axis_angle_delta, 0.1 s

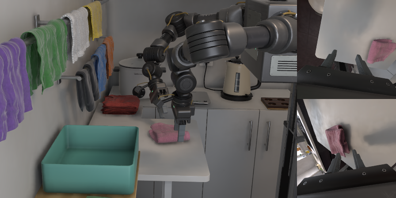R 459 -108 67, -25 63 -73, 26 -68 -68, 36. L 411 225 112, 2 -21 -98, 14 -97 21, 60. Base. Camera 497 1540 645, 2 -95 -30, -100 -2 1

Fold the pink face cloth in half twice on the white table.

right position: -2.4 0.6 -0.8; rotation: 0.99 0.09 -0.06 1.1; gripper: 4.0
left position: 0.0 0.0 0.0
base: 0.0 0.0 0.0
